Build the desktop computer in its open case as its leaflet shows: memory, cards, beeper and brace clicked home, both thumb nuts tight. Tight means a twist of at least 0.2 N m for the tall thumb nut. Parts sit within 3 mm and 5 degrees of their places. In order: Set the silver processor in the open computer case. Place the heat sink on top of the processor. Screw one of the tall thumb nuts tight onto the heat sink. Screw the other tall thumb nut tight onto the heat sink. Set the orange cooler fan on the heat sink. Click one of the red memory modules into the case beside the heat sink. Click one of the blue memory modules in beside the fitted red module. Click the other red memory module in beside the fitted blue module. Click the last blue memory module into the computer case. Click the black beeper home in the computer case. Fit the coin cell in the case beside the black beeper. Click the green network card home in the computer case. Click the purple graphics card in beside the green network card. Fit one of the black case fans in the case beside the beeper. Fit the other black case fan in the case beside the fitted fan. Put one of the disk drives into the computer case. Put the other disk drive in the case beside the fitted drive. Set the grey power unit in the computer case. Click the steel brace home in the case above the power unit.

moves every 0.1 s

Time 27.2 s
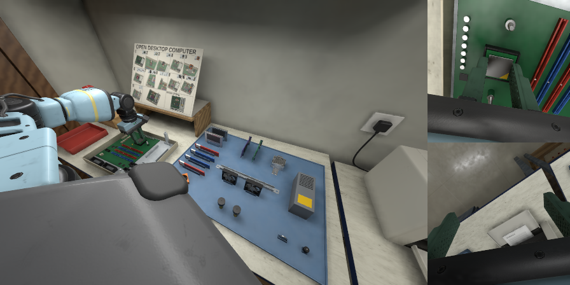C541 R600530192500600500433500574110e585504122 L403622389500600501459501409029e383546318 E549541

hold
hold
L500501500500500500514
L500501500500500500505
hold
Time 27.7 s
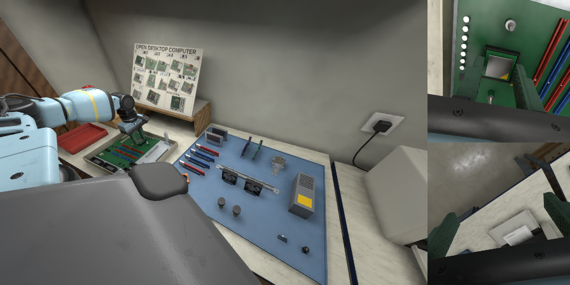C541 R600530192500600500433500574110e585504122 L403622390500600501459501409043e383546318 E549541

hold
hold
hold
hold
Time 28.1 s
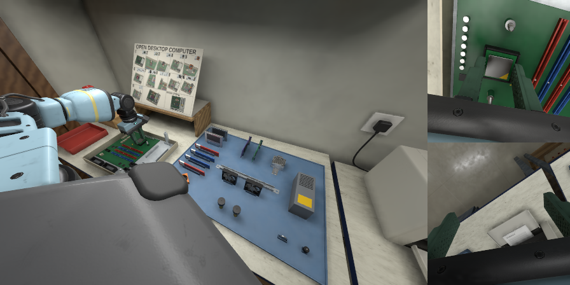C541 R600530192500600500433500574110e585504122 L403622389500600501459501409034e383546318 E549541

hold
L500491500
L500475500
L505463499500502500500
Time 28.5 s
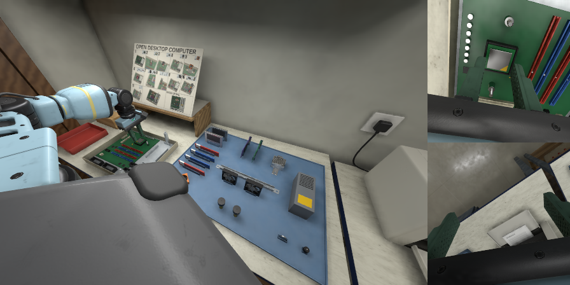C541 R600530192500600500433501574110e585504122 L403617389500600501459501409034e382545317 E549541

L515459496500505500500e497501497
L528465494500508500500
L541476492500511500500
L548487489499514501534
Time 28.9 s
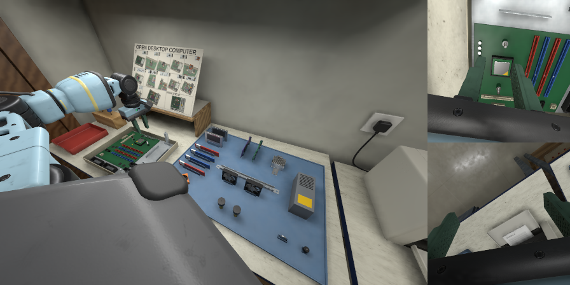C541 R600531192500600500433501574110e585504122 L417602386500600501446501416034e382545316 E549541

L551493489499514500500
L551497489499514500500
L552499489500515500500
L552500489500515500500
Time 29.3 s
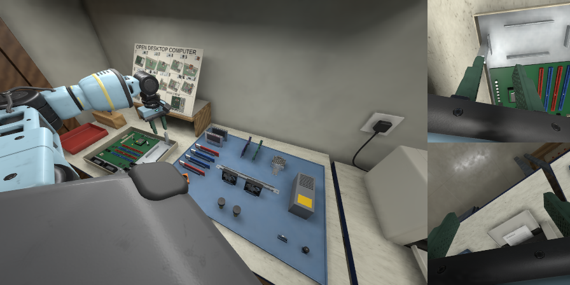C541 R600531192500600500433501574110e585504122 L440601382499600501429500430045e388545323 E549541

L551500489499514500500
L552500488499515500500
L552500488500515499500
L551500489500514499500
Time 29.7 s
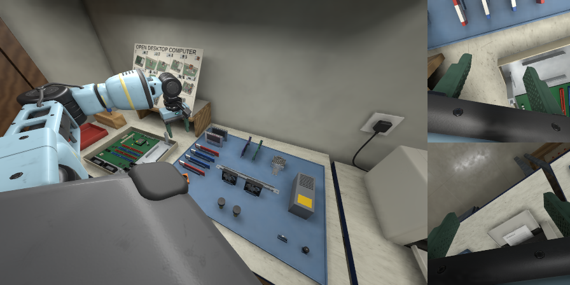C541 R600531192500600500433501574110e585504122 L463601377500600501415500447068e398545332 E549541

L550500489500514500500
L551501489500515500500
L552501489500515500500
L551500489500514500500e538498518
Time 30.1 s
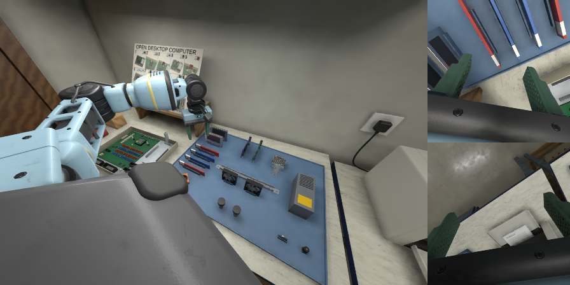C541 R600531192500600500433501574110e585504122 L486601372499600500405499468068e413547341 E549541

L551500489500514500500
L550499489500514500500
L551500488499515500500
L551500489500515499500
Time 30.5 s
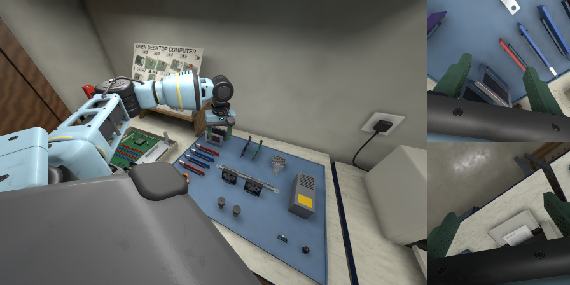C541 R600530192501600500433501574110e585504122 L508600367499600500401499490068e432546348 E549541

L551500489500514499500
L551500489500514500500
L551500489500515500500
L551500489500515499500e549498497
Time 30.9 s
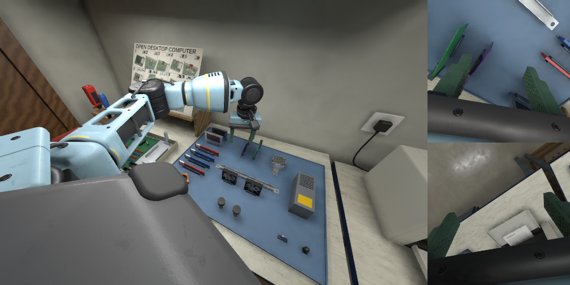C541 R600530192501600500433501574110e585504122 L531600363499600500401499512068e453547349 E549541

L551500488500514499500e548497493
L552501488500514500500e550498489
L551503489500514500500
L551504489500515500500
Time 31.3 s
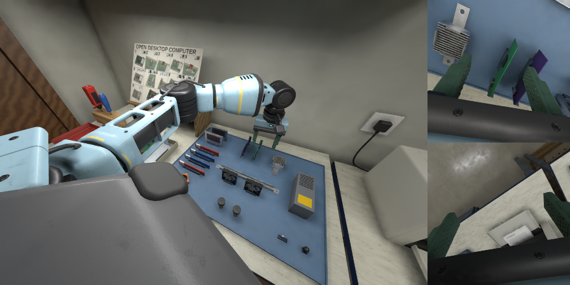C541 R600530192500600500433501574110e585504122 L554601358499600499406499533068e476547345 E549541

L551504489501515499500
L544510490501512499500
L532515493500509499500
L519513497500506500500
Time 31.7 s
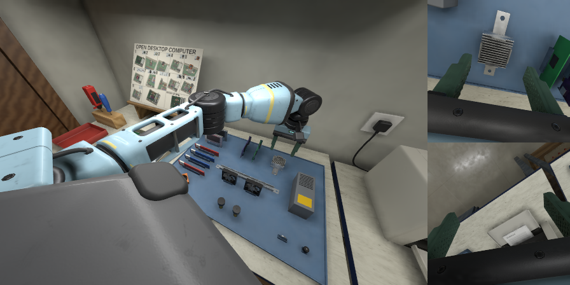C541 R600530192500600500433501574110e585504122 L571606354499600500413500549068e495549335 E549541

L508506499
hold
hold
hold
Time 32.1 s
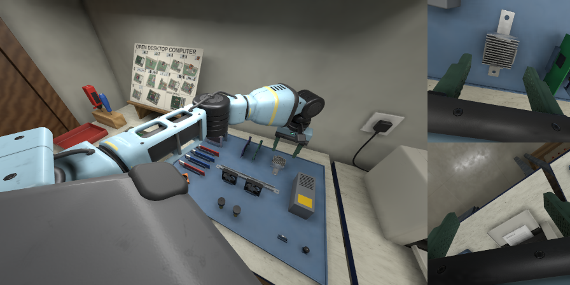C541 R600530192500600500433501574110e585504122 L572607354499600500413499550068e498550333 E549541

L499514502500499499500
L499528503
L499532502
L500529500
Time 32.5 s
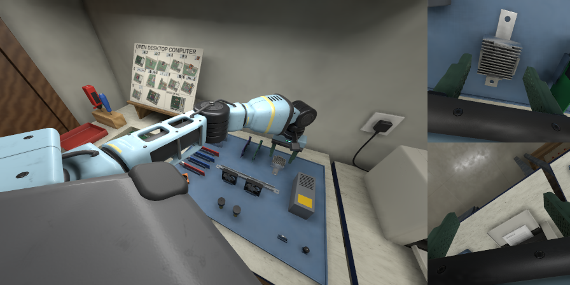C541 R600530192500600500433500574110e585504122 L571617355500600500413500549068e498555332 E549541

L500524500e501509497
L500519500
L500510500
hold
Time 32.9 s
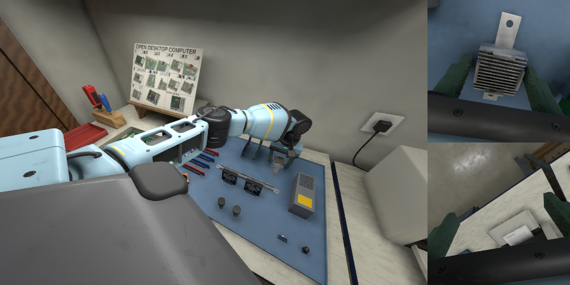C541 R600530192500600500433500574110e585504122 L571624355500600500413500549068e499558331 E549541

hold
L500500500500499500460
L500500500500499500460
L500500500500500500460
L500500500500501500460
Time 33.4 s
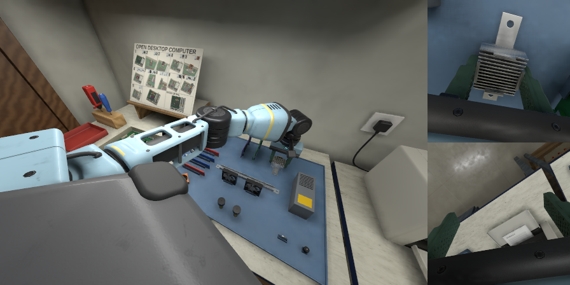C541 R600530192500600500433500574110e585504122 L571624355500600500413500549052e499558331 E549541

L500499500500500500490
L500492500500500500490
L500483500500500500490
L500477500
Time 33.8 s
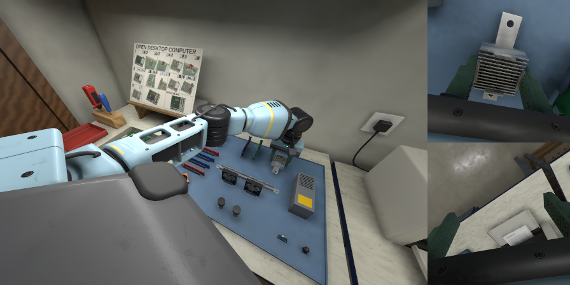C541 R600530192500600500433500574110e585504122 L571621355500600500413500549052e498557332 E549541

L500476500
L500484500
L500494500
hold
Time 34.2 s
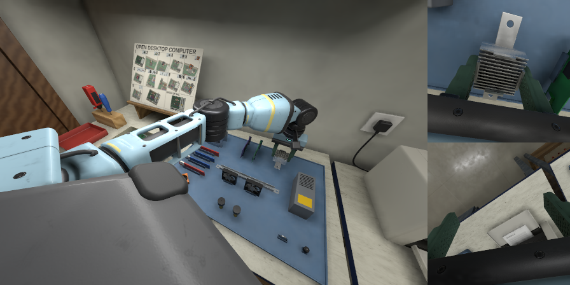C541 R600530192500600500433500574110e585504122 L571614355500600500413500549052e498554333 E549541

hold
L495485501500501500500
L488471503500503500500
L474468506500507499500e470482521
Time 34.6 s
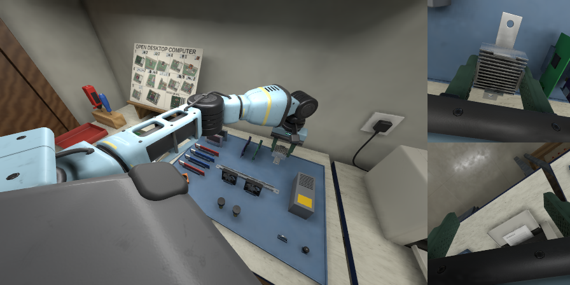C541 R600530192500600500433500574110e585504122 L568606356500600500415500552052e494551335 E549541

L461474508500510500500e457484525
L453481511500511500500e450490524
L450488511499512501500e451495520
L450493511499513501500e449497515
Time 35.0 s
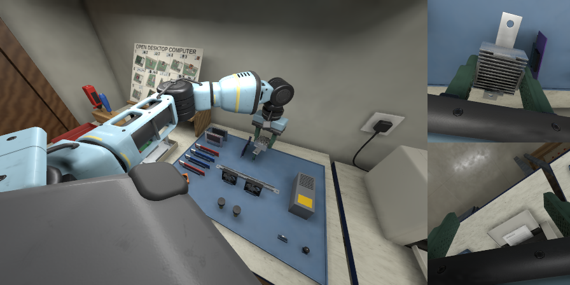C541 R600530192500600500433500574110e585504122 L550599359501600500423500564052e474546345 E549541

L449498511500513501500e450500512
L448499511500513500500e449500509
L447501511499513501500e449501505
L449499511499513500500e453499502
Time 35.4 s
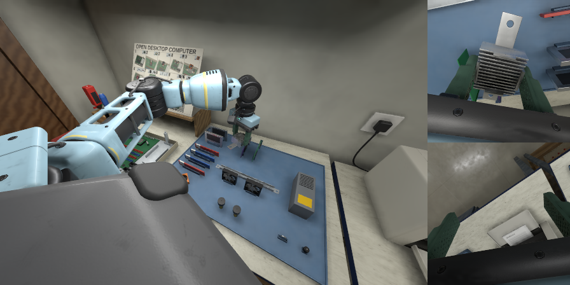C541 R600530192501600500433500574110e585504122 L524599364500600500440500580052e452546349 E549541

L449500511500513500500
L449500511500513501500
L450498511500513501500
L450500511500513500500
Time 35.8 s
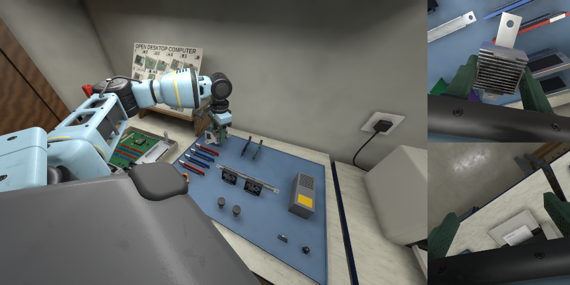C541 R600530192500600500433500574110e585504122 L502598369500600500457500590052e430545347 E549541

L450500511500512500500
L449499511500512500500
L449499511500513501500
L450500511500513501500
